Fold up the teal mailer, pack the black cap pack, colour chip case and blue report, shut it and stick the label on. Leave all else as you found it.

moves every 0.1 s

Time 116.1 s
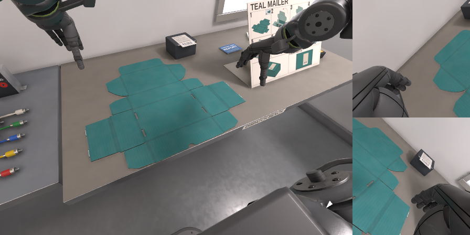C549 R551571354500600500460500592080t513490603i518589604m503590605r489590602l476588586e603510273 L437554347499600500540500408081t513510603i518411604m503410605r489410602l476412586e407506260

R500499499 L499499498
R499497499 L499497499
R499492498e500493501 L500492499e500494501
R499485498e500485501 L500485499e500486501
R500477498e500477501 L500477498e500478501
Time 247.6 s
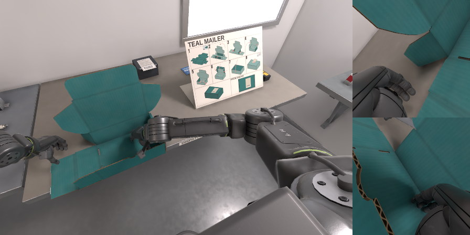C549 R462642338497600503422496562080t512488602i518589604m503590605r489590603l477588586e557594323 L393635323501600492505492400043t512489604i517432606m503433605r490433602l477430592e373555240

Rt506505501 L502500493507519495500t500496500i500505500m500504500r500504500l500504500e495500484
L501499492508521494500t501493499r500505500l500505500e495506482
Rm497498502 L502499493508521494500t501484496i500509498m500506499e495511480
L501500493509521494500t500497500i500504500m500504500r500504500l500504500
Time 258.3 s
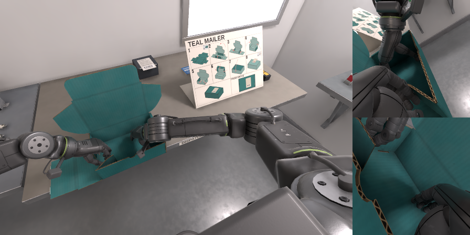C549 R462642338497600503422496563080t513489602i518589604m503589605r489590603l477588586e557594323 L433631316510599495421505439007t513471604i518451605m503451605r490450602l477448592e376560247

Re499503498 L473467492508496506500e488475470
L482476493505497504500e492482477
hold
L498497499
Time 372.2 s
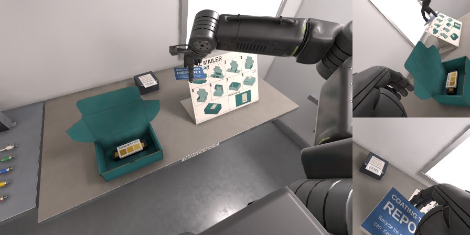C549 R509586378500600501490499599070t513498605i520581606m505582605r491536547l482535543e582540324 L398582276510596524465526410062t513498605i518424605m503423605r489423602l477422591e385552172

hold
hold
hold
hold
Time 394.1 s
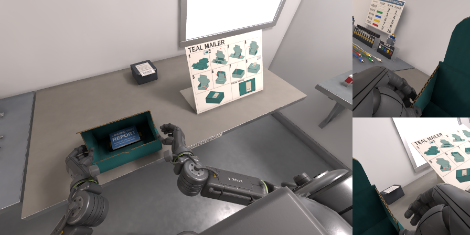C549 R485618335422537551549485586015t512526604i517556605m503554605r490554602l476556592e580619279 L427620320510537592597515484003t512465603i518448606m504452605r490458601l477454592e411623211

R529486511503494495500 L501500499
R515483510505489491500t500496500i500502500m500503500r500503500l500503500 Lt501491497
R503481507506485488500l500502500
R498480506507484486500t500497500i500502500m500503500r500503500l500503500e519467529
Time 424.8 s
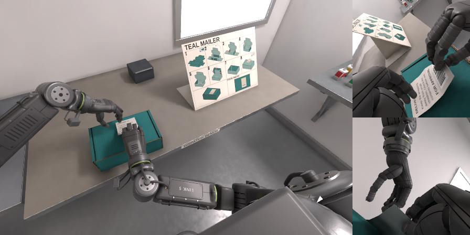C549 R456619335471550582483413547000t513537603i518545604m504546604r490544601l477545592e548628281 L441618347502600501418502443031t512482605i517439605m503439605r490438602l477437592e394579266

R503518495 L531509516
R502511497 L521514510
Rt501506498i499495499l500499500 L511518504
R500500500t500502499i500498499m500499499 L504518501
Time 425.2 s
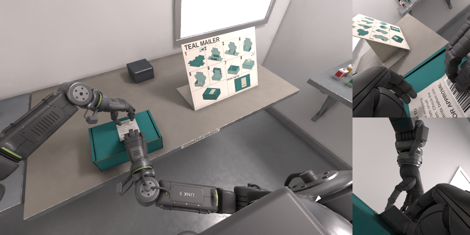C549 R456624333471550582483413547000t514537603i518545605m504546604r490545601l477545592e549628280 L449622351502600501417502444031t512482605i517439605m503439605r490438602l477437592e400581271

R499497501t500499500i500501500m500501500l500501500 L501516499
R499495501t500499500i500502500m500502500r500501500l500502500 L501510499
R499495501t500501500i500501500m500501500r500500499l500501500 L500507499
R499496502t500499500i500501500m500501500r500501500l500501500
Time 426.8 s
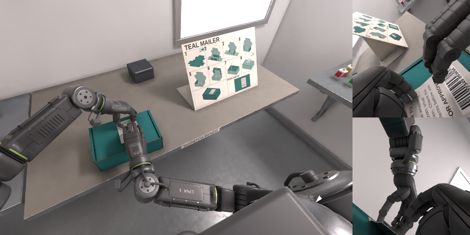C549 R456620335471550582483413547033t513513604i518560605m504560605r490560602l477561592e549628281 L450625352502600501417502444031t513483604i517439605m503439605r490438602l477437592e402582272

R507497479t499503500
R506497485t499503500 Lt495500500
Lt494501500
Rt500502500
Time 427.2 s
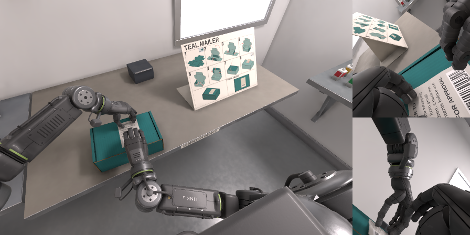C549 R458619330470550582483413547029t512517604i518560605m504560605r490560602l477561592e550629278 L450625352502600501417502444029t515481604i517439605m503439605r490438602l477437592e401583272

Lt494502500
R500500500
Lt493503500
hold
R499501500 Lt492503500
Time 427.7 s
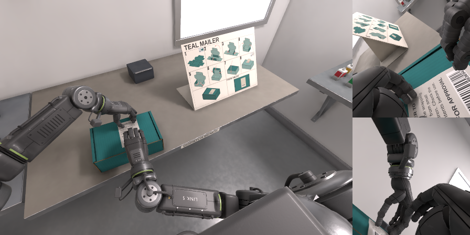C549 R458619329471550582483413547029t512518604i518560605m504560605r490560602l477561592e550629278 L450625352502600501417502444030t515481604i517439605m503439605r490438602l477437592e401583272

hold
Lt492503501
Lt491503501
hold
Lt491504500
Lt491504500
R506500504497498499500 Lt490504499
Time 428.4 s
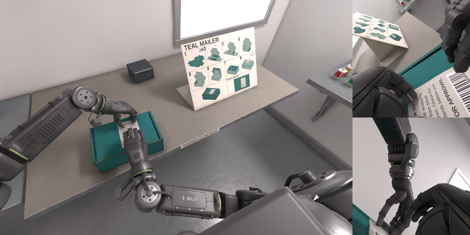C549 R458619329470550582483413547029t512518604i518560605m504560605r490560602l477561592e550629278 L450625352502600501417502444030t514481605i517439605m503439605r490438602l477437592e401583272

R517499510492493496500e527493513 Lt490504499
R528497515488488494500e544485522 Lt490505499
R534496518486484493500 Lt490505500
R535497520487485493500
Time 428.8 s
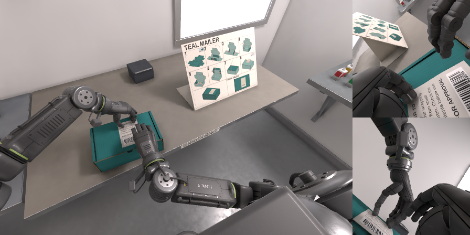C549 R464619333466559573474419553029t512518604i518560605m504560605r490560602l477561592e562625284 L450625352502600501417502444030t513481604i517439605m503439605r490438602l477437592e401583272

R533498525489487494500 Lt490505500
R528501529492490495500
R522504532
R514510527 L499506495
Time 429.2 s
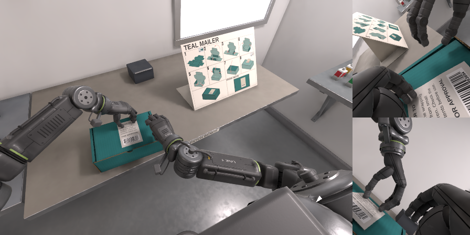C549 R475620342460570559460429558029t512518604i518560605m504560605r490560602l477561592e577614293 L450625352502600501417502444031t513482604i517439605m503439605r490438602l477437592e401583272

R507515517499500500500 L503506485500498499500
R502514507 L506506476500497499500
R500509501 L509506470500496499500t496505500
Rt499496501 L510506468e483504482
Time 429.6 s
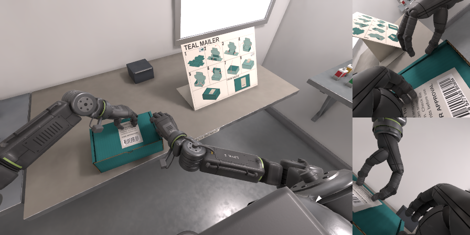C549 R478623346459570558460429558023t513524603i518560605m504560605r490560602l477561592e579613292 L452626346502600502419502441031t501482603i517439605m503439605r490438602l477437592e397584267

Rt499494502 L511506468t505505501
Rt500492502 L512506469t511504502
Rt500490502 L512506469t513503502
R499497500t500489502e500497505 L510500474t513496502i500502500
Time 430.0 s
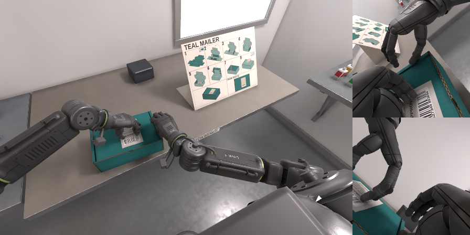C549 R478623346460571558460429558022t513525603i518560605m504560605r490560602l477561592e579613292 L456626337502600502420503441034t501485603i517439605m503439605r490438602l477437592e392584262

R500486500t500488502 L506490484t511489500i500504500m500502500
R504476501500499499500t499484502i500503500m500502500r499503500l500503500 L497479489500498499500t508490500
R513471501499497499500t499487501 L485471488501496499500t502497500i501500500m501500500l500499500
R521474500498495498500t500496500i500505500m500505500r500505500l500506500 L473471483502493499500t500508500i500494500m500495500r500496500l500496500
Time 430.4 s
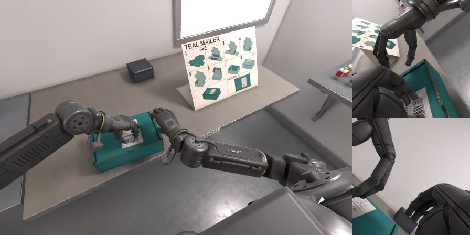C549 R479617346460571557459430558038t512511605i518562605m504561605r489562602l477563592e582609295 L456620330502600502421503439023t513477604i517442605m503440605r490438602l477437592e389582258

R525479500497494497500t500502499 L465476479502491498500t500510500i500492500m500494500
R526484501496494497500t501501499i500505500m500506500r500506500l500506499 L461481477502490498500t500507500i500495500m500497500r500498500l500498500
R526486503496494497500 L459484476502490497500t500507500i500495500m500495500r500496500l500496500
R526486503496494497500t500496500i500506500m500505500r500506500l500504500 L459484476502490498500i500496500r500496500
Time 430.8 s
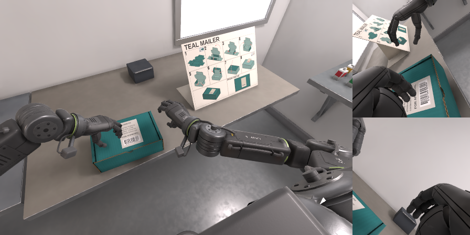C549 R487611347458575552453433558042t513511604i518566605m504566605r490567602l477569592e593597298 L445613324504600505427506432038t512486604i518435605m503435605r490435602l477433592e380579246

R526486502497494496500t500497500 L459483476502490498500t500506500i500494500m500494500r500494500l500495500
R527486502497494496500t500496500i500505500m500504500r500504500l500504500 L459483475501490498500i500496500m500497500
R527486502497494497500t500496500m500504500r500504500l500504500 L459483476502490498500t500505500i500495500m500495500r500495500l500495500
R527486503496494497500t500496500i500504500m500505500r500504500l500504499 L459483476502490498500
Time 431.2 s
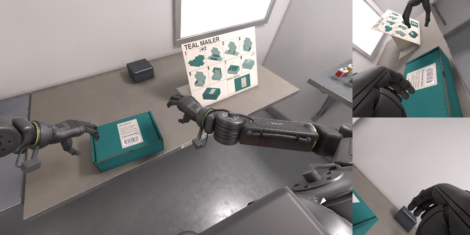C549 R497606348458579545445438557052t513507604i518572605m504572605r490573602l477574592e603581298 L429607316506599509438511423050t512492604i518429605m503429605r490428602l477427592e373574230

R527487503496494497500t500496500i500504500m500505500r500504500l500504499 L459484476502490498500t500506500i500495500m500494500r500495500l500495499e490480456
R522489502497495497500t500497500 L466486480501491498500
hold
L493497495
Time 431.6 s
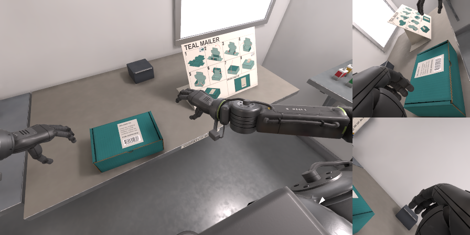C549 R505603349458581540440442555060t513503604i518576605m504576605r490576602l476578591e608566296 L417602310507599512446514417060t512497604i518424605m503424605r490424602l477422591e371569218

R502500500
L500500500
hold
hold
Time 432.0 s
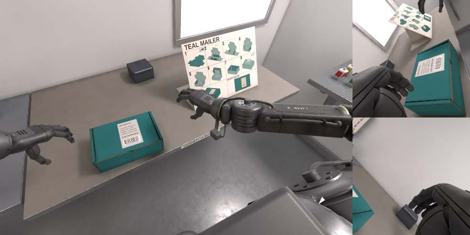C549 R505603349458582539440443555061t513503604i518576605m504577605r490576602l477578590e608565296 L416602309508599511447514416061t512498604i518424605m503423605r490424602l477422591e371569217

R500499498
hold
L499500499
hold
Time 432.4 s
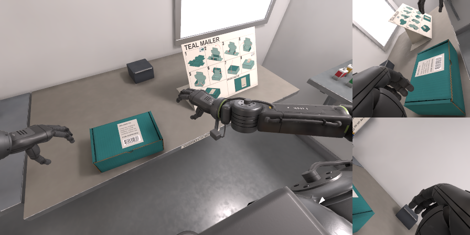C549 R505602349458582539440442555061t513503604i518576605m504577605r490576602l477578590e608565296 L416602309507599511447514416061t512498604i518424605m503423605r490424602l477422591e371569217

hold
L500499499
hold
hold
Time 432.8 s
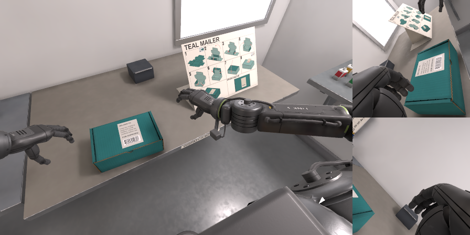C549 R505602349458582539440442555061t513503604i518576605m504577605r490576602l477578590e608565296 L416602309508599511447514416061t512498604i518424605m503423605r490424602l477422591e371568217

hold
hold
hold
hold
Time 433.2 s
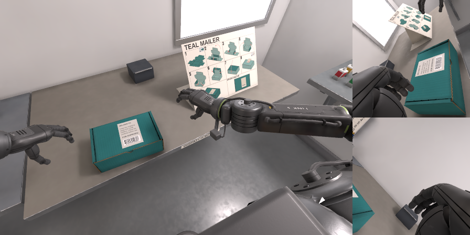C549 R505602349458582539440442555061t513503604i518576605m504577605r490576602l477578590e608565296 L416602309507599511447514416061t512498604i518424605m503423605r490424602l477422591e371568217

done
